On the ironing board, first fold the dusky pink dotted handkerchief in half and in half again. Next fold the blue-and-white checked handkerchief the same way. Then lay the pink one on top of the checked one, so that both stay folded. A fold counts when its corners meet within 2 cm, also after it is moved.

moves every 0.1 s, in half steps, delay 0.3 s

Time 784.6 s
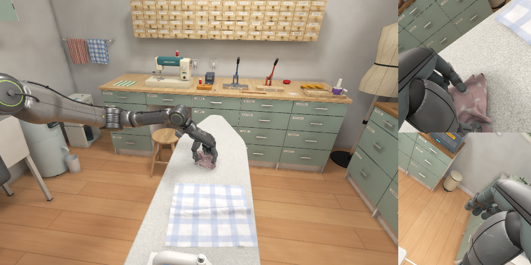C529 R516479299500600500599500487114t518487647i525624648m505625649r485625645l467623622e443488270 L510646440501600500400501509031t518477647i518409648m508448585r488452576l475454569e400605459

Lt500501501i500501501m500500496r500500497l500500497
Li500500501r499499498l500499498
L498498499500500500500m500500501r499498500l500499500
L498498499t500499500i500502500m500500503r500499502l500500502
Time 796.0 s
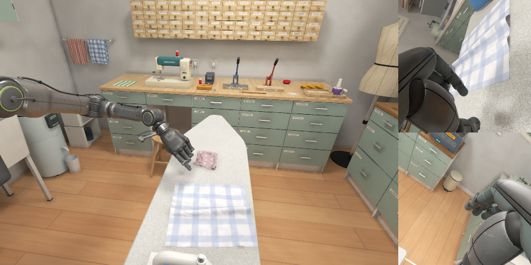C529 R516479299500600500599500487114t518487647i525624648m505625649r485625645l467623622e443488270 L489637418546589500456523587024t518473648i518415649m508448588r488452578l474453571e377594471

L497498457509536535500
L496498455509536535500
L496498455509536535500
L496498455510536533500
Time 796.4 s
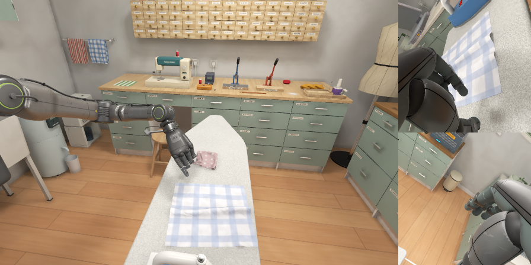C529 R516479299500600500599500487114t518487647i525624648m505625649r485625645l467623622e443488270 L488638411530595497471512595024t518473648i518415649m508448588r488452578l474453571e390600465

L497498462509532530500
L497498468509526524500
L497498477506516516500
hold
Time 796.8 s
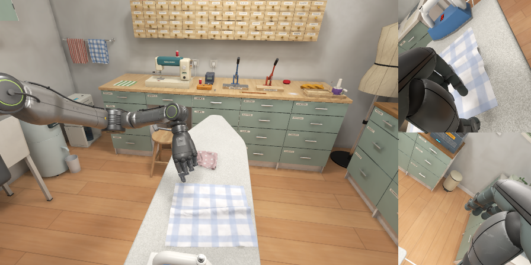C529 R516479299500600500599500487114t518487647i525624648m505625649r485625645l467623622e443488270 L487638404511599497488504599024t518473648i518415649m508448588r488452578l474453571e405607455

hold
hold
hold
hold
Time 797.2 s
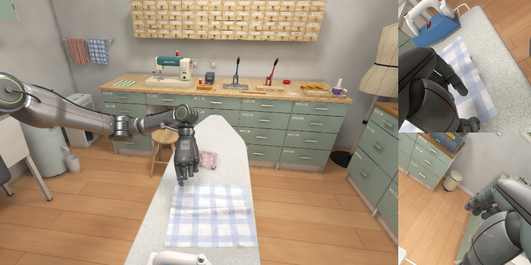C529 R516479299500600500599500487114t518487647i525624648m505625649r485625645l467623622e443488270 L487638400501600500500500600024t518473648i518415649m508448588r488452578l474453571e415610447

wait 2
L488512501
L479526504
L476536505
L479536502
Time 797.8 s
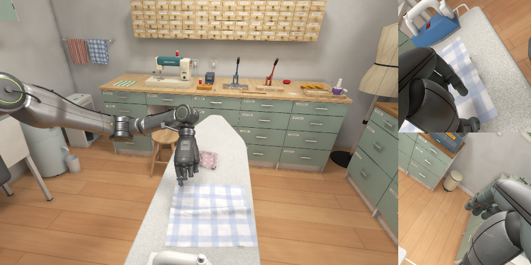C529 R516479299500600500599500487114t518487647i525624648m505625649r485625645l467623622e443488270 L487638400500600500500500600024t518473648i518415649m508448588r488452578l474453571e415610447

L487532501
L494528499
L496520498
hold
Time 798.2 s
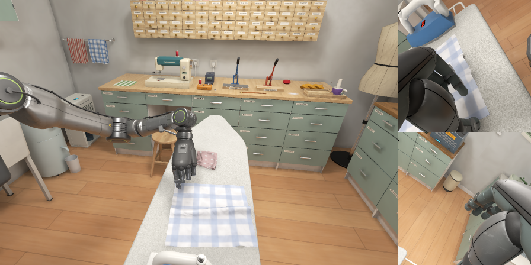C529 R516479299500600500599500487114t518487647i525624648m505625649r485625645l467623622e443488270 L484643401500600500500500600024t518473648i518415649m508448588r488452578l474453571e411612447

L498504499500500500500
L497504501t500497500i500501500
Lt500493499i500505499m500500497r500500498l501500498
Lt501489498i501509498m500500496r500500496l501500497
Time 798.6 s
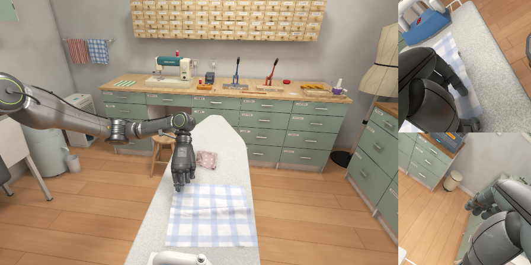C529 R516479299500600500599500487114t518487647i525624648m505625649r485625645l467623622e443488270 L484646401500600500500500600024t518473648i518416649m508448588r488452578l474453571e410614446

Lm500500496
Lt500504501i499495502m500500503r500500502l500500502
Lm500500503r500500503l500500502
Lt499509502i498491502l500500502
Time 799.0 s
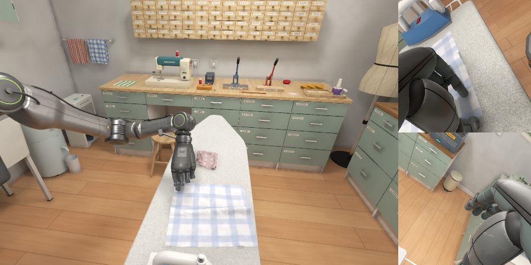C529 R516479299500600500599500487114t518487647i525624648m505625649r485625645l467623622e443488270 L484646401500600500500500600018t518470647i519420648m508448585r489452576l475453569e410614446

Lt500508501i499491501m499500501l500500501
Lt500506501i499491501
Lt499506501m500500501
Li499493501
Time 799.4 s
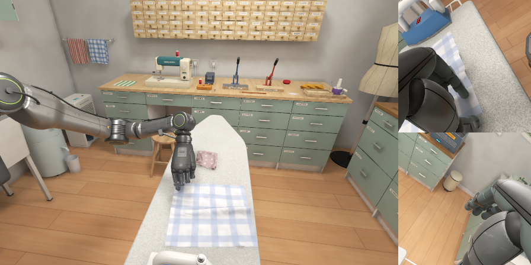C529 R516479299500600500599500487114t518487647i525624648m505625649r485625645l467623622e443488270 L484646401500600500500500600019t518471648i518420649m508448587r489452578l475453570e410614446

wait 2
L497504497t500497500i500501500
L498504495t500494500i500504500
L497504492t500493499i500505500
L498504490t500492499i500505500
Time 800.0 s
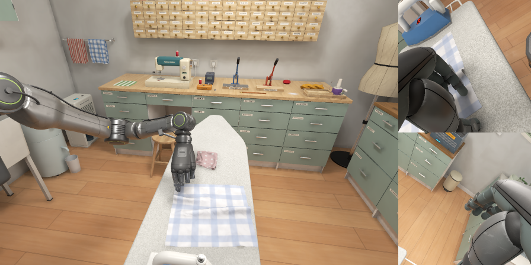C529 R516479299500600500599500487114t518487647i525624648m505625649r485625645l467623622e442488270 L484646401500600500500500600025t518474648i518415649m508448588r489452578l475453571e410614446

L498504490t500493500i500505500
L497504492t500496500i500505500
L497504492t500496500i500505500
L498504490t500494500i500506500
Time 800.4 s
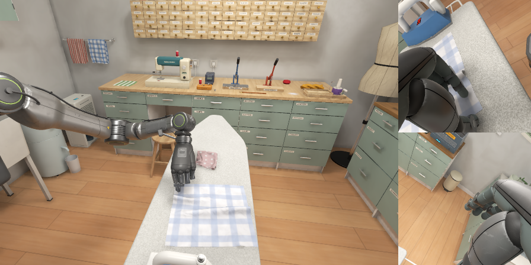C529 R516479299500600500599500487114t518487647i525624648m505625649r485625645l467623622e442488270 L484646400500600500500500600016t518468648i518419649m508448588r489452578l475453571e410615446

L497504492i500506500
L497504492t500494500i501506500
L497506492t500492499i501507500
L498506490t500490499i501507500
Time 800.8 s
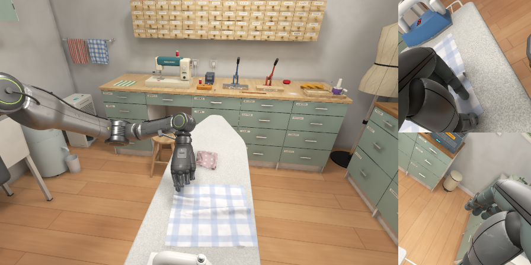C529 R516479299500600500599500487114t518487647i525624648m505625649r485625645l467623622e442488270 L484646399500600500500500600012t518465649i518424650m508448588r489452578l475453571e411615445

L498506490i501507500
L497504492t500494500i500506500
L497504492t500494500i501506500
Lt500493500i501507499
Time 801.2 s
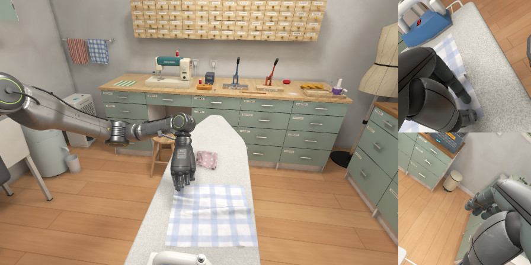C529 R516479299500600500599500487114t518487647i525624648m505625649r485625645l467623622e442488270 L484646397500600500500500600000t518458649i519432650m508448588r489452578l475453571e411616444

L497506492t500491499i501507498
Lt501489499
L499506493t501489497i500504499m500500499
Lt502483494i502509497m500500496r500500497l500500497
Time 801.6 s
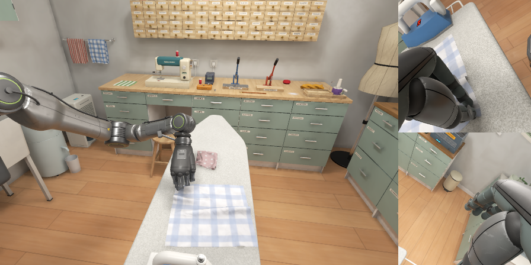C529 R516479299500600500599500487114t518487647i525624648m505625649r485625645l467623622e442488270 L483646397500600500500500600000t517456650i520440649m508448588r489452578l475453571e411616444

L500504496t502480492i502514494r500500496l501500497
L497500497t502479493i502514494m500500496l501499497
L498490495m500500496r500500497l501499497
L498478490m500500496r500500497l501499497
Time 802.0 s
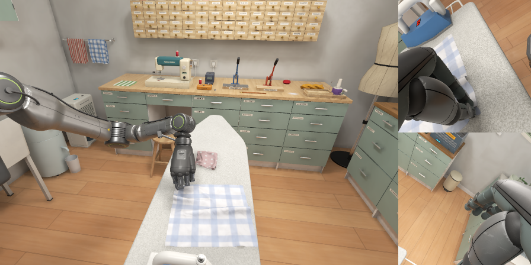C529 R516479299500600500599500487114t518487647i525624648m505625649r485625645l467623622e443488270 L483646396500600501500499600000t517453649i520442649m508448586r489452576l474453569e411616443

L499468488m500500496r500500497l500499497
L497464488i503515494m500500496r499499497l500500497
R493498497 L497472492m500500496r499499497l500500497
Lm500499497r500499497l500499497
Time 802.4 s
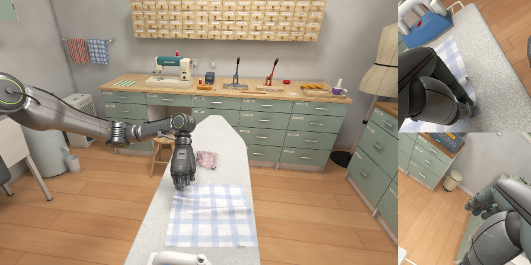C529 R516479299500600500599500487114t518487647i525624648m505625649r485625645l467623622e442488270 L484645396500600500500500600000t516452649i520440649m508448581r489452572l475452565e412616443

Lm500499498
Lt502494498i499503499m500499501r500498500l500499501
Lm500500505r499499503l500501504
Lm500501506r499500505l501502505
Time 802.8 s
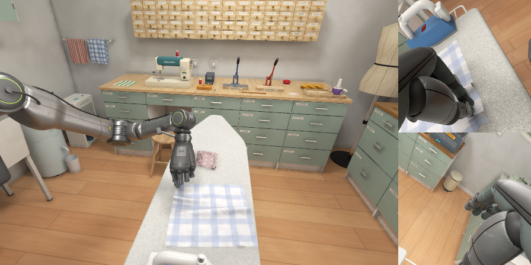C529 R516479299500600500599500487114t518487647i525624648m505625649r485625645l467623622e442488270 L484641395500600500500500600000t516451649i521440649m508448576r488451568l474451561e413614444

Lt502495498i500503499m500501505r500501504
Lt502496498i500502499m500500504r500501504l501501503
Lm500500504r500501503l500500503
L499498497t502494498i501503499m500500502l500500502
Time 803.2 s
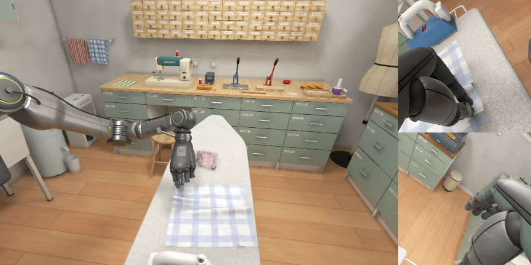C529 R516479299500600500599500487114t518487647i525624648m505625649r485625645l467623622e442488270 L484641395500600500500500600000t516452649i520439650m508448581r488451572l475453566e413614444

Lt502493498i501504499m500500499r500500499l500500499
Lm500500497r500499498l501499498
Lr500499498l501499498
Lm500500498r500500498
Lt502494498l500500499
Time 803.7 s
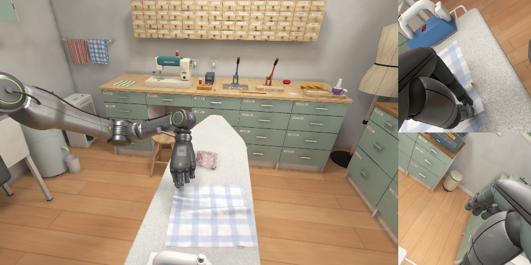C529 R516479299500600500599500487114t518487647i525624648m505625649r485625645l467623622e443488270 L484641395500600500500500600000t516452648i520439649m508448584r488452575l474453568e413614444

Li501503499r500500499l500500499
L498498499500502500500t501497499i500500499
Lt501509500i499488502m500500503r500500502l500500502
L500500500t501520501i498479502m500500506r500501505l500501505
L500500500500502500500t500525500i498476500m500500506r500501506
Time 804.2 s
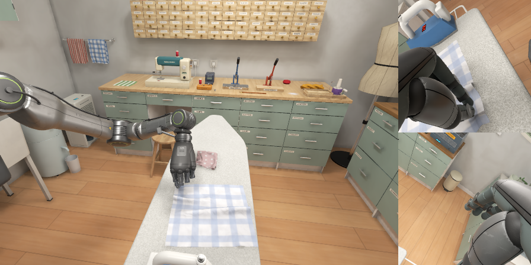C529 R516479299500600500599500487114t518487647i525624648m505625649r485625645l467623622e443488270 L484641395500600500500500600000t517452648i521439649m508448581r488451572l474452566e413614444

L500500500500504500500t500517499i498481499m500500503r500500502
L500500500i499491499m500500501r500500501
L500500500i500498499r500500501
L501500503500502500500
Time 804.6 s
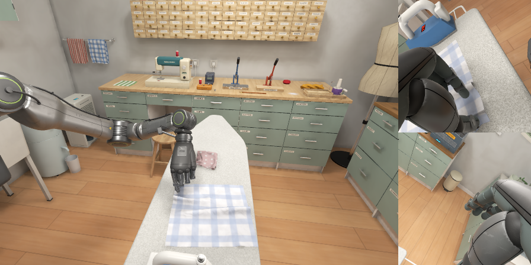C529 R516479299500600500599500487114t518487647i525624648m505625649r485625645l467623622e443488270 L484641395500600500501500600024t517474649i518416650m508448588r488452578l474453570e414615444

L501500503500502500500t500500501
L499500502500504500500t501499500i500501500
L500500500
L500500500503504499500
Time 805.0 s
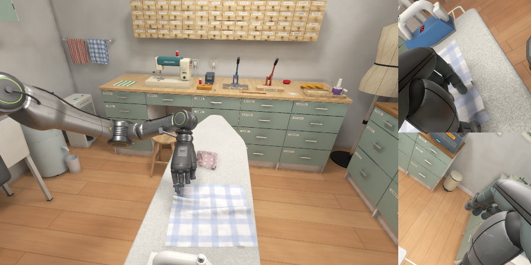C529 R516479299500600500599500487114t518487647i525624648m505625649r485625645l467623622e443488270 L484642395500600500502500600031t517478648i518411649m508448588r488452579l474453571e414615443

L500502500
L500502500
L500504500500502500500
L500504500
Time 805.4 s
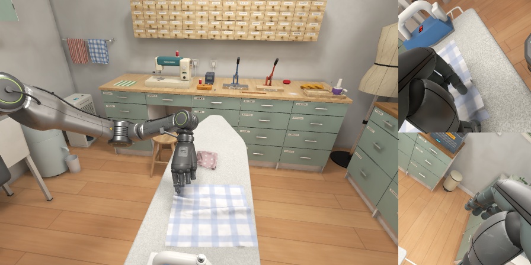C529 R516479299500600500599500487114t518487647i525624648m505625649r485625645l467623622e443488270 L485642396500600500504500600029t518477648i518412649m508448588r488452579l474453571e415615443

L498506499
L498506499
L496508498
L498508499
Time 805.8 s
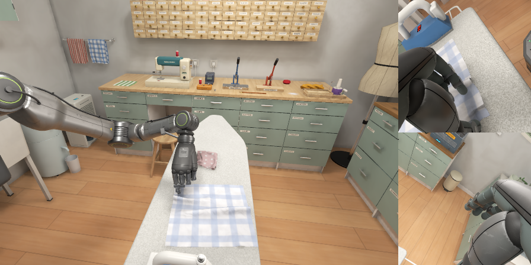C529 R516479299500600500599500487114t518487647i525624648m505625649r485625645l467623622e443488270 L485643396500600500505500600029t518477648i518412649m508448588r488452579l474453571e415615442

L496508498
L498506499
L496506498
L498506499
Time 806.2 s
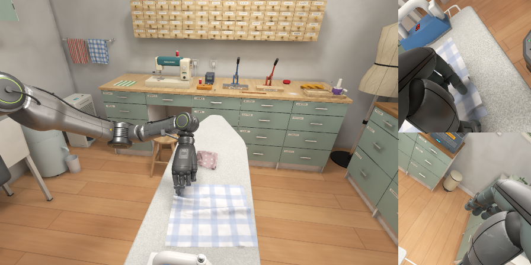C529 R516479299500600500599500487114t518487647i525624648m505625649r485625645l467623622e443488270 L485645396500600500505500600029t518477648i518412649m508448588r488452579l474453571e415616442

L498506499
hold
hold
hold
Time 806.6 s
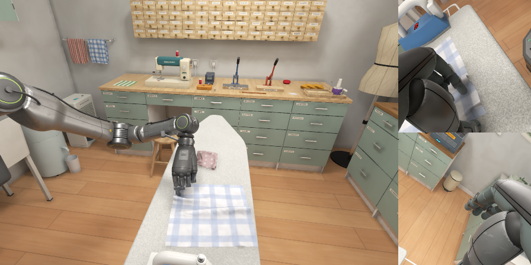C529 R516479299500600500599500487114t518487647i525624648m505625649r485625645l467623622e443488270 L485646396500600500505500600029t518477648i518412649m508448588r488452579l474453571e414616441

hold
L497502497t500498500i500503500
L498502495500500500500t500496500i500504500
Li500505500
L498502495t500497500i500505500
L498502495t500497500i500505500
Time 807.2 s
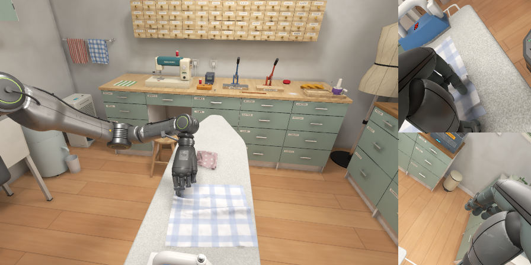C529 R516479299500600500599500487114t518487647i525624648m505625649r485625645l467623622e443488270 L485646396500600500506500600028t518476648i518413649m508448588r488452579l474453571e414617441

L496502494t500497500i500505500
L496502494t500497500i500505500
L499502493t500497500i500506500
L499504493t500497501i500506500
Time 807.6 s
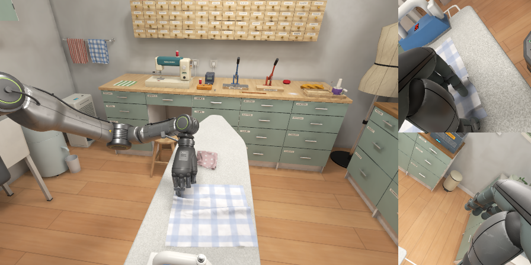C529 R516479299500600500599500487114t518487647i525624648m505625649r485625645l467623622e443488270 L485646395500600499506501600022t518472648i518417649m508448588r488452579l474453571e414617441

L499504493t499497500i500506499
L498504495t499496500i500507500
L497504492t499494500i500506500
Li501506500
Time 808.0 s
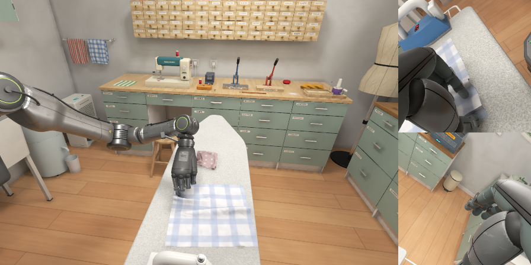C529 R516479299500600500599500487114t518487647i525624648m505625649r485625645l467623622e442488270 L485646394500600499506501600017t518469648i518421650m508448588r488452579l474453571e415617440

L496504494t500495500i501507500
L496504494t500494500i501507500
L496504494500500500500t500494499i501508499
L498504495t500494499i501508499
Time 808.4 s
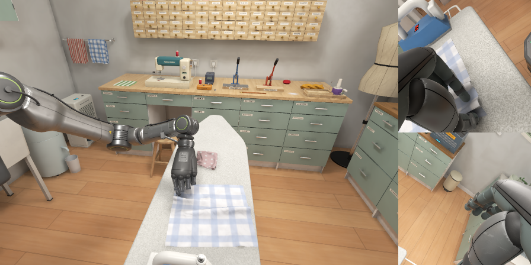C529 R516479299500600500599500487114t518487647i525624648m505625649r485625645l467623622e442488270 L485646393500600499506501600010t518465649i518428650m508448588r488452579l474453571e415618439

L497504497t500495500i501508499
Li501507499
L496504498t500496500i501508498
Lt500495500
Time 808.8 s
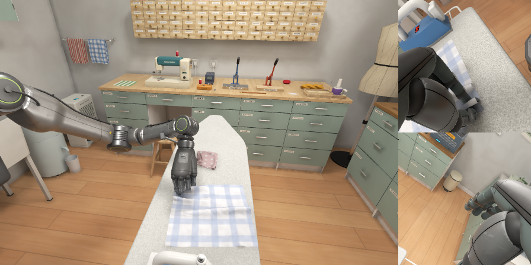C529 R516479299500600500599500487114t518487647i525624648m505625649r485625645l467623622e442488270 L485646392500600499506501600000t518458648i519434650m508448588r488452579l474453571e415618439

Lt500499499i500502499
L498500499t501493498i501508498m500500499r500500499
L498496499t501487496i502514495m500500496r500500496l501500497
L497484501t502483495i503516494
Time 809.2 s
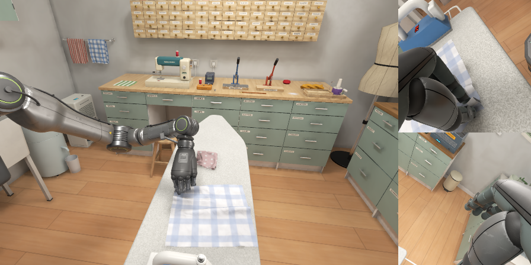C529 R516479299500600500599500487114t518487647i525624648m505625649r485625645l467623622e442488270 L485646392500600499506501600000t517455649i520438650m508448588r488452579l474453571e415618438

L496474498m500500496r500500496l501499497
L495464496m500500496r500500497l501499497
L495464496m500500496r500500497l501499497
L496474494m500500496r500499497l500500497
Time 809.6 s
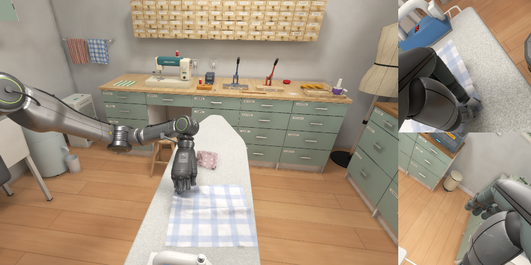C529 R516479299500600500599500487114t518487647i525624648m505625649r485625645l467623622e442488270 L485646392500600499506501600000t518455648i520438650m508448584r488452575l475453568e415618439

L497484497m500500496r500499497l500500497
Lm500500497r500499497
Lm500499497r499499497l500499498
Ll500499498
